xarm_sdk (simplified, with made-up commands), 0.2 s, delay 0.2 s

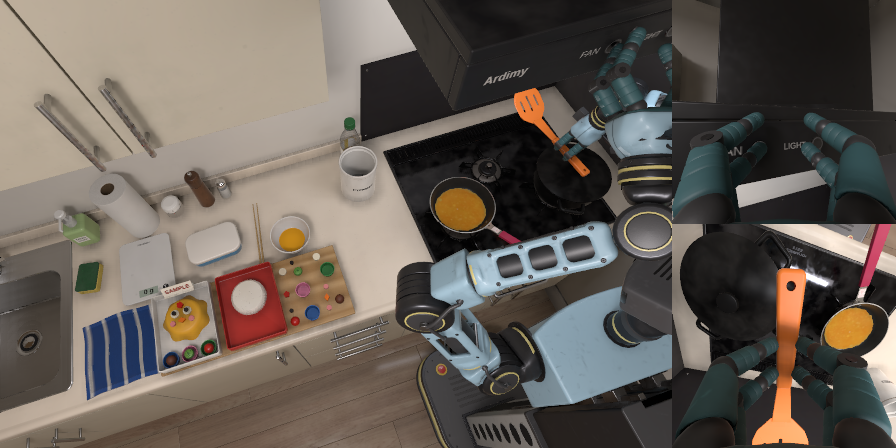R 515 -236 1150, 15 5 -99, -29 96 0, 15, tips 19 -12 130, 19 19 131, -19 16 131, -19 -14 130. L 322 60 1713, 84 -34 42, -37 -93 0, 41, tips 19 28 131, 19 -28 131, -19 -27 131, -19 28 131. Base. Camera 45 521 2061, 44 -9 -89, -29 -95 -5
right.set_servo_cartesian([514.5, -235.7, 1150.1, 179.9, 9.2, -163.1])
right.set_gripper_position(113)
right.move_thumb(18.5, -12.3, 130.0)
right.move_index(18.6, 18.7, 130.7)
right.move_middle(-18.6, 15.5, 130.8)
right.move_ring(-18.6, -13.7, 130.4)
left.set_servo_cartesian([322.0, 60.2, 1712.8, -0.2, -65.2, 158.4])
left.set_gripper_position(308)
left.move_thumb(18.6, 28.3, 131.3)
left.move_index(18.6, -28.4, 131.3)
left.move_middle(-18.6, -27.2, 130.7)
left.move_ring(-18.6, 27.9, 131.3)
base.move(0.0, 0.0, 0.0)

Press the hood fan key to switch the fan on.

right.set_servo_cartesian([516.3, -235.8, 1149.4, 179.9, 9.2, -163.1])
right.set_gripper_position(2)
right.move_thumb(18.3, 13.9, 115.8)
right.move_index(18.6, -23.3, 102.7)
right.move_middle(-18.6, -28.4, 95.9)
right.move_ring(-18.6, 26.4, 101.4)
left.set_servo_cartesian([278.6, 59.4, 1696.8, -0.2, -65.2, 158.2])
left.set_gripper_position(307)
left.move_thumb(18.6, 28.4, 130.5)
left.move_index(18.6, -28.2, 131.4)
left.move_middle(-18.6, -32.7, 131.7)
left.move_ring(-18.6, 28.2, 131.4)
base.move(0.0, 0.2, 0.0)
